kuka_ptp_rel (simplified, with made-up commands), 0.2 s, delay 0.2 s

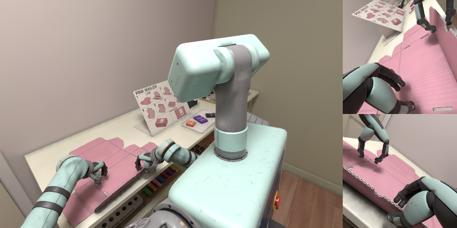R joints 26 15 -38 132 33 -118 93, 421 -42 51, 17 20 -96, 99 -4 17, 18, tips 12 24 104, 18 55 105, 4 54 105. L joints 53 46 -43 102 86 -70 14, 525 90 46, 4 -5 -100, -52 85 -6, 32, tips 13 -17 105, 18 -61 105, 3 -61 105. Torso joints 218. Base. Camera -26 303 632, 55 -69 -47, -78 -62 0

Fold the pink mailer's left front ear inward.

R: PTP_REL {A1 -0.02, A2 0.72, A3 -0.39, A4 -1.01, A5 -0.84, A6 2.01, A7 -0.24}
R: GRIP(5.6)
R: SET_thumb({thumb_x 0.1, thumb_y 2.4, thumb_z 0.0})
R: SET_index({index_x 0.0, index_y -2.5, index_z 0.0})
R: SET_middle({middle_x 0.0, middle_y -3.1, middle_z 0.1})
L: PTP_REL {A1 -10.79, A2 7.70, A3 6.96, A4 3.89, A5 5.05, A6 8.15, A7 -10.75}
L: GRIP(31.3)
